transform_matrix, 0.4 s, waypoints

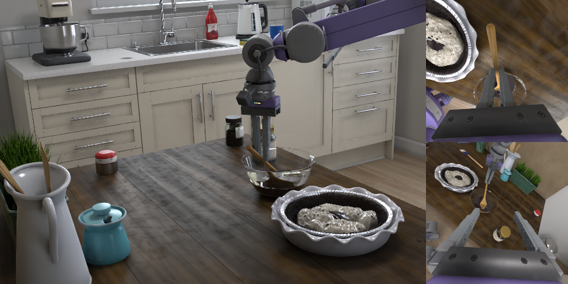R 436 -96 307, 37 77 -52, 92 -22 32, 80. L 504 237 133, 0 -1 -100, 99 -13 0, 9. Camera 244 1386 527, 30 -91 -29, -95 -30 -5
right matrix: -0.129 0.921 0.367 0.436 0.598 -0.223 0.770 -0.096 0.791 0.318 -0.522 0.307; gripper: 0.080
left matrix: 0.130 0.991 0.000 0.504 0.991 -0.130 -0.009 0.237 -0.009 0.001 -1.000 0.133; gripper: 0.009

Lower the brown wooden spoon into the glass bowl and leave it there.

right matrix: -0.129 0.922 0.366 0.436 0.598 -0.223 0.770 -0.096 0.791 0.318 -0.522 0.307
left matrix: 0.130 0.991 -0.001 0.504 0.991 -0.130 -0.010 0.236 -0.010 0.001 -1.000 0.125; gripper: 0.000
